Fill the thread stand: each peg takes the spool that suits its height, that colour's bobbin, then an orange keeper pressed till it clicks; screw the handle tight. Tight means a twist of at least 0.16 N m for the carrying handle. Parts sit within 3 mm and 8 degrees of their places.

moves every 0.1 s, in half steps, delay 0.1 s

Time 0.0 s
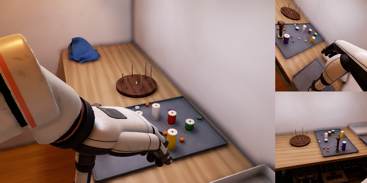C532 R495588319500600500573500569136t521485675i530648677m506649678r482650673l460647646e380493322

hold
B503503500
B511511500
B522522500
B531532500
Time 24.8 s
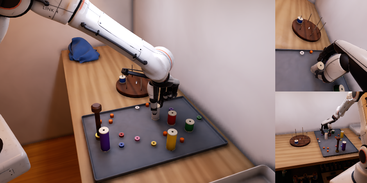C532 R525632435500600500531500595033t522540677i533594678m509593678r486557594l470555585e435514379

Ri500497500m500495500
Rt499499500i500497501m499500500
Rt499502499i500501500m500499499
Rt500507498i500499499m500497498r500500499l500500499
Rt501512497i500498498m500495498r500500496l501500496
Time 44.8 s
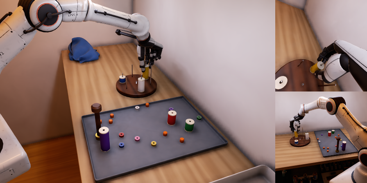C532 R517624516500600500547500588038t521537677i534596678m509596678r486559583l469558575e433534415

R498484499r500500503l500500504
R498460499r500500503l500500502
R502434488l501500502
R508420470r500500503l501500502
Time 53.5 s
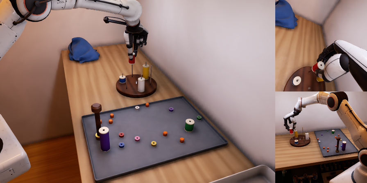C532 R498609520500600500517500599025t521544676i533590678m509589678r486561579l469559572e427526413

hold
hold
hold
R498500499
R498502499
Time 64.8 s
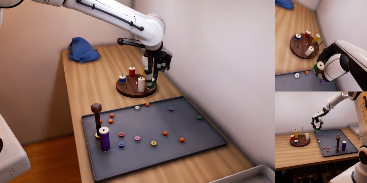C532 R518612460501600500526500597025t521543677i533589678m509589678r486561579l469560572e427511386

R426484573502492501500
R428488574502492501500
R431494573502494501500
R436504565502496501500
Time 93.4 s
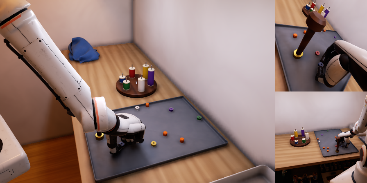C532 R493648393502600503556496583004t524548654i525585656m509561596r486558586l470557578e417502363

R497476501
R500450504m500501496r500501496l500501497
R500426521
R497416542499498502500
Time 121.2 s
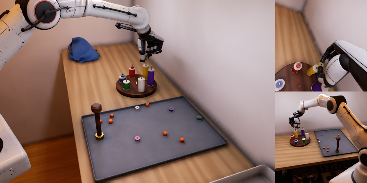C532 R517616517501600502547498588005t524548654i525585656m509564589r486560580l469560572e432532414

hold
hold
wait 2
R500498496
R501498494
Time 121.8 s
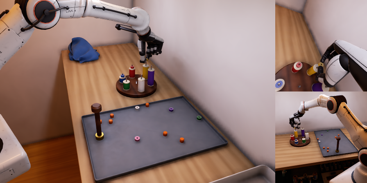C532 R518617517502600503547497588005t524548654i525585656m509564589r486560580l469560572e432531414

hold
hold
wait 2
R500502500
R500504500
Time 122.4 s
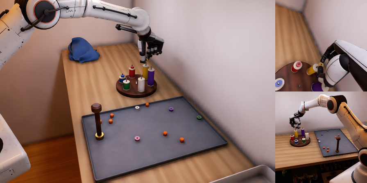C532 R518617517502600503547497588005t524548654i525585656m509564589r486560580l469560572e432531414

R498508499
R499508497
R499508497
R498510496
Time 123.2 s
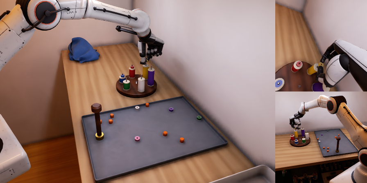C532 R518619517502600503547497588005t524548654i525584656m509564589r486560580l469560572e433532414

hold
hold
R498496499
hold
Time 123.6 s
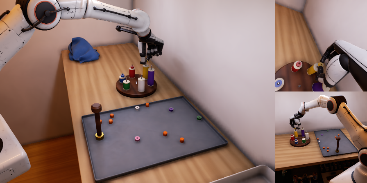C532 R518619517502600503547497588005t524548654i525584656m509564589r486560580l469560572e433532414

R498498499
R499504497
R498508496
R498510496
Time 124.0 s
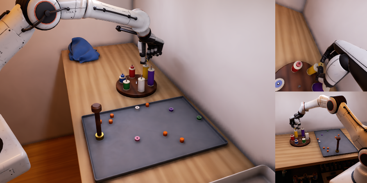C532 R518619517502600503547497588005t524548654i525584656m509564589r486560580l469560572e433532414

R498512499
R501508498
R499508497
R499508497
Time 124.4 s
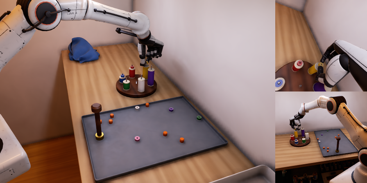C532 R518621517501600503547497588005t524548654i525584656m509564589r486560580l469560572e433533414

R501508498
R501508498
R499506497t501504499r499501499
hold
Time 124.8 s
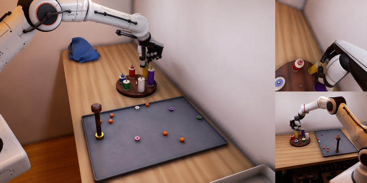C532 R518624517502600503547497588005t524548654i525584656m509564589r486560580l469560572e433533415

R498500499
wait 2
Rt500503499i500497499
Rt500501500i500499500
Rt500499500i500501500
Rt500498500i500502500
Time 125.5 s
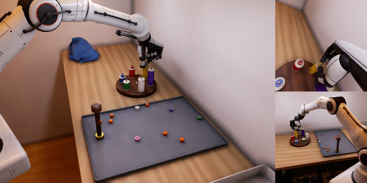C532 R518624517502600503547497588005t525547654i525584656m509564589r485561579l469560572e433533415

R499500497t500498500i500502500
Rt500497500i499503500
Rt500496500i499504500
Rt500496500i499504500
Rt501496500i500504500
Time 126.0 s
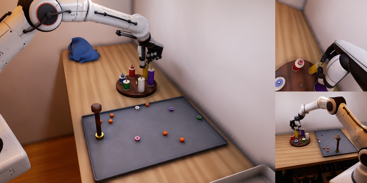C532 R518624517502600503547497588010t524544654i525587656m509564589r485561579l469560572e433533415

Ri500501500r501500500l499500500
R499490497t500498501i500499500
R499470497
R503448490t500501501i500500501m500499504r500499502l501498503
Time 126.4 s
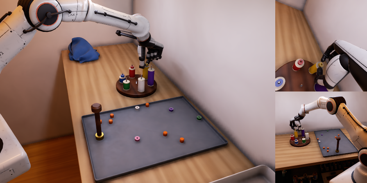C532 R518624517501600503547497588015t525541654i525590656m509564589r486561579l468560572e433533415

R512436463t500502500m500498509r500495505l501499504
R520444436m500497511r499497508l502497508
R528470415500502500500m500499510r499499505l501499504
R532498403m500500507r500500504l501499503
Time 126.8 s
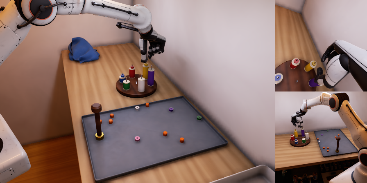C532 R520612510502600503547496588012t525542655i525590657m509561598r486557584l469558576e432527409

R533514401499502502500m500500503r500501505l501498504
R534520404m500501502r500501505
R531526405499502502500r500501504l501499504
R532530403r500500503
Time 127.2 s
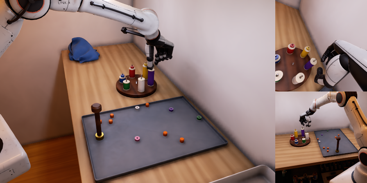C532 R527614489502600503548496587012t525542654i525590657m509561604r486558591l470555582e432521400

R530530407500502500500m500500501r500499502l500501502
R530534407500504500500
R529540408
R530544411497502501500
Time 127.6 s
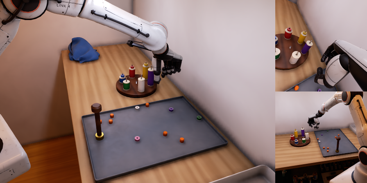C532 R534621469502600504550495586012t525542654i525590657m509562605r486557594l470555585e435519392

R527548416
R523554423499502502500
R518560439
R511558460
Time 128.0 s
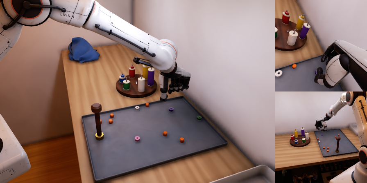C532 R540632450501600503551496586012t525542654i525590657m509562605r486557594l470556585e440522386

R505546480
R501528494
R498510499
hold
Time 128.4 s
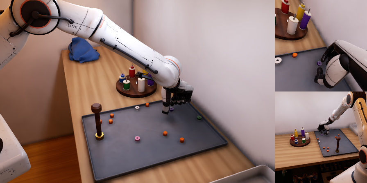C532 R543642445501600503552497586012t525542654i525590657m509562605r486557594l470556585e445526385

hold
R497498501
hold
hold
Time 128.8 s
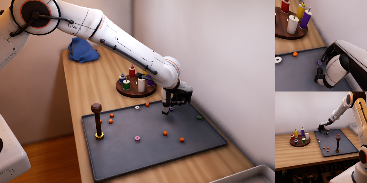C532 R542643445501600503552497586012t525542654i525590657m509562605r486557594l470556585e445526385

R497500501
R496500502
hold
hold
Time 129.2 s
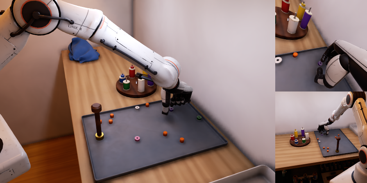C532 R542643445501600503552497586012t525542654i525590657m509562605r486557594l470556585e445526385

hold
R509500512
R518502524
R514506520
R504506505
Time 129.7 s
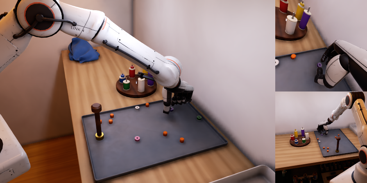C532 R544643448501600503551497586012t525542654i525590657m509562605r486557594l470556585e446528386

R501504498
R499504497
R498512499
R498520499
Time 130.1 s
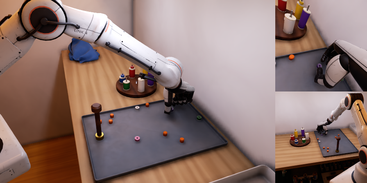C532 R545645449501600503551497586012t525542654i525590657m509562605r486557594l470556585e447530387

R498516499
hold
hold
Rt499503500i500498500
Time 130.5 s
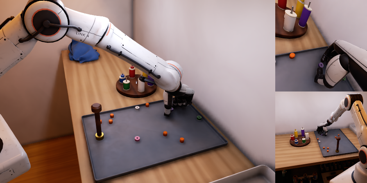C532 R545648449501600503551497586012t525543654i525590656m509562605r486557594l470556585e448531387

Rt499505500i500495500
hold
Ri500496500
Rt500498500i500499500
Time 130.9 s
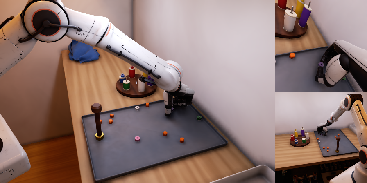C532 R545648449501600503552497586006t524547654i525586656m509562605r486557594l470556585e448531387

Rt500499499i500499499m500500499r500500499l501500499
Rt501502499i501497499m500500496r500500496l501500496
Rt501505498i501495498m500499495
Rm500500495r500500496l501501496
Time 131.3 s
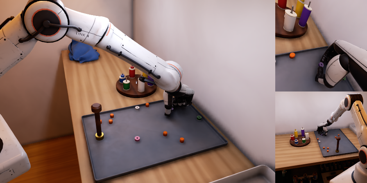C532 R545648449501600503552497586006t524546654i526585656m509562603r486557592l470556583e448531387

Ri500496499m500500495r500500496l501501496
Rm500500495r500500496
Rm500500496r500501496l500501497
Rt501504499i501496499m500500496r500501496l500501497
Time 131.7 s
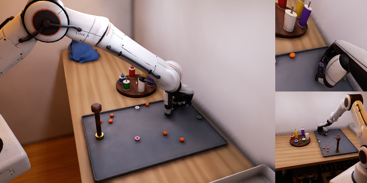C532 R545648449501600503552497586004t524547653i525584656m509561596r486557587l470557578e448531387

R497494501m500500496r500501496l500501497
R497474501
R496452507t500505499i500495498m500501497r499501497l500501497
R487432527
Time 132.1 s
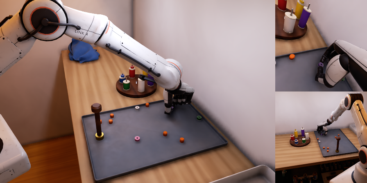C532 R545645449502600503552496586004t525547654i526584656m509561592r486558583l470558575e447530387

R477426549
R470426566i501495498m500502498r500502499l500501499
R466434573498502499500
R463442578
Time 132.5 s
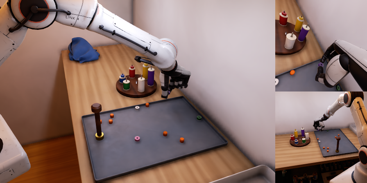C532 R540630460502600503552497585005t524547654i525584656m509563589r486559580l469559573e441524389

R464446579500502500500r499502499
R464448579
R464450580
R463452582
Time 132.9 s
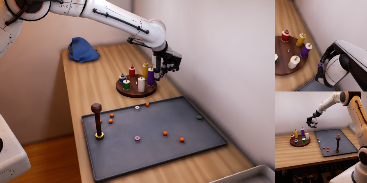C532 R533618478502600503553497585005t524547654i526584656m509564589r485561580l469560572e435521395

R463458582501502498500
R464470576
R470484566
R481506538502500501500
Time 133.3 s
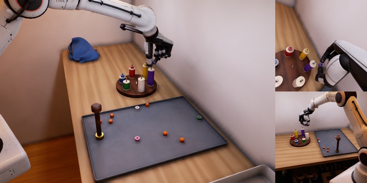C532 R525611496502600502554497584005t524547654i526584656m509564589r485561580l469560572e431521402

R492520514
hold
R499502497
hold
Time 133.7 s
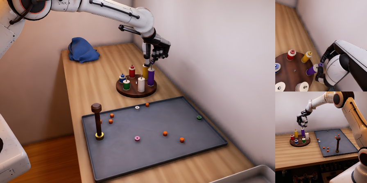C532 R524614499502600503554497584005t524547654i526584656m509564589r485561580l469560572e431523405

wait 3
R499498497
R500498496
hold
hold
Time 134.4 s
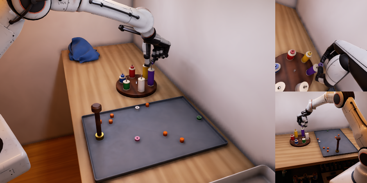C532 R524614499502600503554496584005t524547654i526584656m509564589r485561580l469560572e431522404

hold
R498500499
R500502500
R500506500
R500508500
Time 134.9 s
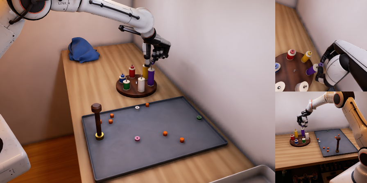C532 R524614499502600503554496584005t524547654i526584656m509564589r485561580l469560572e431523405

R498508499
R499508497
R498510496
R498498499
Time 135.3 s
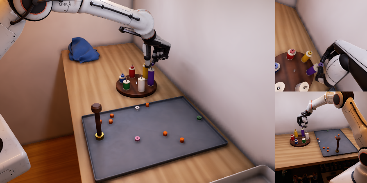C532 R524615499502600503554496584005t524547654i526584656m509564589r485561580l469560572e431523405

hold
hold
hold
hold
